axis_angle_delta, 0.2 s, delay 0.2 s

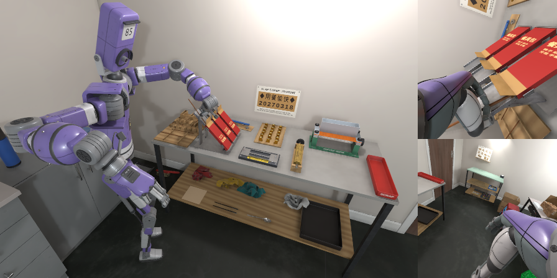R 176 -617 371, 17 19 -97, 76 -65 1, 88, tips 15 -5 124, 24 98 126, 6 98 125, -10 40 66. L 453 144 231, -54 38 -75, -60 -80 3, 0, tips 17 -37 106, 19 -53 108, 6 -45 63, -10 -42 56. Base. Camera 254 -1124 881, 17 83 -54, 98 -20 -1

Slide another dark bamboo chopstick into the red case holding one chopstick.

right gripper: 8.8; thumb: 0.0 0.0 0.0; index: 0.0 0.1 0.0; middle: 0.0 0.0 0.0; ring: 0.0 0.0 0.0
left position: 0.0 0.0 0.0; gripper: 0.6; thumb: 0.0 0.5 0.0; index: -0.1 -0.9 0.0; middle: 0.0 0.1 0.5; ring: 0.0 0.1 0.4
base: 0.0 0.0 0.0
